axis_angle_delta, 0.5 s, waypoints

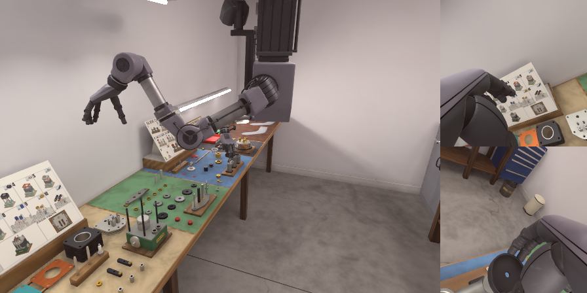R 218 -319 963, 1 1 -100, -42 91 0, 53, tips 14 10 124, 23 78 126, 5 78 125, -12 42 56, -28 40 51. L 593 424 1370, 0 0 -100, -100 0 0, 96, tips 15 12 123, 26 -105 124, 5 -106 125, -16 -106 122, -40 -102 103. Base. Camera 76 1305 1618, 12 -93 -35, -99 -13 0

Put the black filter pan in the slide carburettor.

right position: -0.1 0.1 -2.7; rotation: 0.50 0.56 -0.66 0.1; gripper: 3.8; thumb: 0.2 1.3 -0.1; index: -0.1 -0.6 -0.1; middle: 0.0 -0.7 -0.1; ring: 0.0 0.1 0.0; little: 0.0 0.1 -0.1
base: 0.0 0.0 0.0
